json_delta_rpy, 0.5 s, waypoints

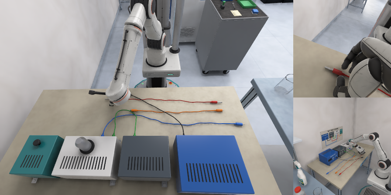R 470 -275 878, 0 -36 -93, -100 0 1, 10, tips 24 44 154, 25 89 156, 9 62 105, -14 57 94, -30 56 85. Base. Camera 955 -2 1564, -58 -7 -81, -3 100 -6

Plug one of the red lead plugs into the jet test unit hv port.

{"arm": {"position": {"x": -14.9, "y": -8.1, "z": -31.4}, "rotation": {"roll": 12.5, "pitch": 0.2, "yaw": 0.1}, "grip": 0.09, "thumb": {"thumb_x": 0.0, "thumb_y": -1.7, "thumb_z": 0.0}, "index": {"index_x": 0.0, "index_y": 0.8, "index_z": 0.0}, "middle": {"middle_x": -0.1, "middle_y": 1.0, "middle_z": -0.5}, "ring": {"ring_x": -0.1, "ring_y": 0.0, "ring_z": 0.2}, "little": {"little_x": 0.3, "little_y": 0.0, "little_z": 0.0}}}
